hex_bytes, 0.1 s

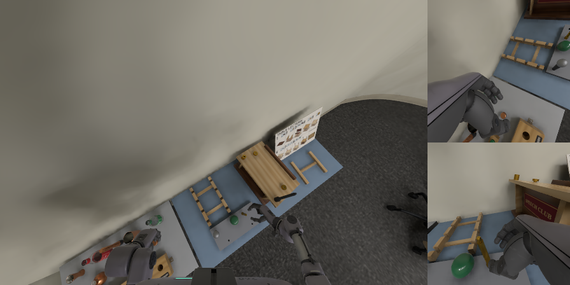R 231 973 -60, -67 73 -14, -17 3 98, 33, tips 15 23 124, 23 71 125, 5 71 126, -11 40 66, -27 37 60. L -263 770 -178, 3 85 -53, 1 -53 -85, 42, tips 15 -19 124, 23 -75 126, 5 -75 125, -11 -40 66, -27 -37 59. Base. Head 0 67. Camera 1074, 0 92 39, 100 0 0

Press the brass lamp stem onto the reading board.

7D78038317F27FD7F8A86800800800800800800800800800800800800800800800800800800800800800908800800800800800800800800800800800800800800800800800800800800
